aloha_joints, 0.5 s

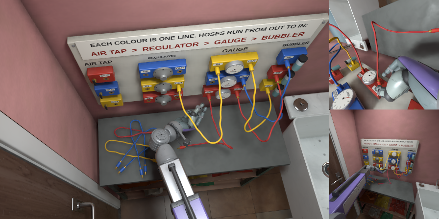R joints -7 82 112 -72 -68 -105, 734 -126 237, 59 -76 27, -5 -37 -93, 11, tips 15 26 122, 15 71 123, 7 34 80, -8 30 74, -18 31 66. Torso joints 687. Base. Camera 327 128 1277, 38 -9 -92, -24 -97 0
[-0.127, 1.428, 0.112, -1.253, -1.179, -1.833, 0.12, 0.015, 0.026, 0.122, 0.015, 0.071, 0.123, 0.007, 0.034, 0.080, -0.008, 0.030, 0.074, -0.018, 0.031, 0.066, 0.687, 0.000, 0.000, 0.000]

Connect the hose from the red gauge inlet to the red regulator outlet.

[-0.136, 1.430, 0.108, -1.245, -1.192, -1.815, 0.11, 0.015, 0.026, 0.122, 0.015, 0.068, 0.123, 0.007, 0.037, 0.086, -0.008, 0.031, 0.077, -0.018, 0.033, 0.071, 0.686, 0.000, 0.000, 0.000]
